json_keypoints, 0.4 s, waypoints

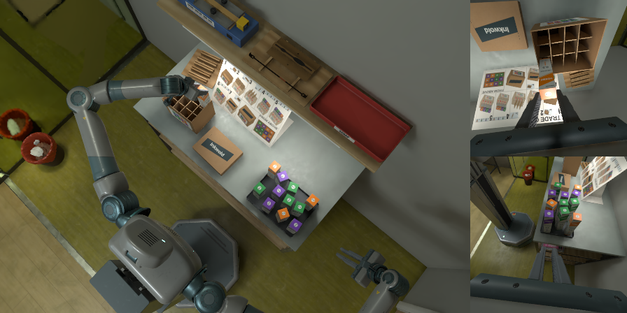R 524 -508 263, -2 57 -82, 100 4 0, 16. L 664 407 290, 51 1 -86, -5 100 -1, 41. Base. Camera 275 -261 1723, 17 22 -96, 68 -74 -5
{"right": {"points": [526.9, -576.9, 360.9, 506.4, -508.9, 262.6, 542.2, -507.4, 262.7]}, "left": {"points": [603.6, 405.4, 393.4, 662.9, 437.3, 289.6, 665.9, 376.6, 290.5]}, "base": [0.0, 0.0, 0.000]}

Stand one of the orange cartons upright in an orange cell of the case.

{"right": {"points": [526.9, -576.9, 360.8, 506.4, -508.8, 262.5, 542.3, -507.4, 262.6]}, "left": {"points": [602.2, 405.9, 341.2, 661.3, 437.3, 237.5, 664.2, 379.5, 237.8]}, "base": [0.1, 0.2, 0.000]}
